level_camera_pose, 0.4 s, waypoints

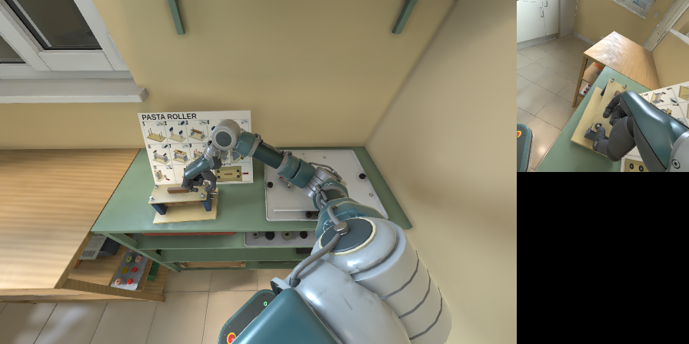R -186 484 316, 2 97 -24, -100 1 -4, 10, tips 18 29 106, 18 65 108, 6 44 74, -10 40 66, -21 39 59. Base. Head -39 50. Camera 618, 0 77 64, 100 0 0
R453621329502597476400501496010t500500500i500500500m500500500r500500500l500500500 B500500500 E500500

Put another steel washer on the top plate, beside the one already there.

R466606332493597476408503538010t500501500l500499500
